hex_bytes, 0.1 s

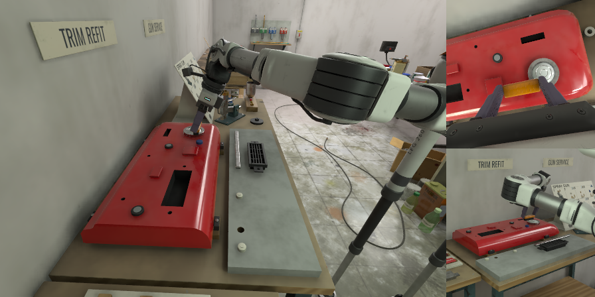R -78 292 649, -39 92 1, 3 1 100, 70. Base. Camera 1275, 1 51 86, 100 -3 0

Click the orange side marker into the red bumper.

8008008008008008007549057BD800
